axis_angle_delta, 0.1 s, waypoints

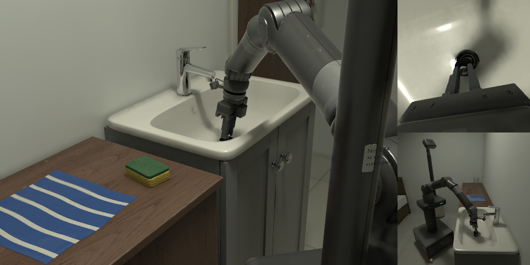R 822 87 42, 13 13 -98, 71 -71 0, 20. Camera -499 395 648, 90 -15 -41, -17 -98 -3

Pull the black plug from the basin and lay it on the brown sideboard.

position: -0.3 -0.4 3.0; rotation: -0.54 0.80 -0.25 0.3; gripper: 0.0
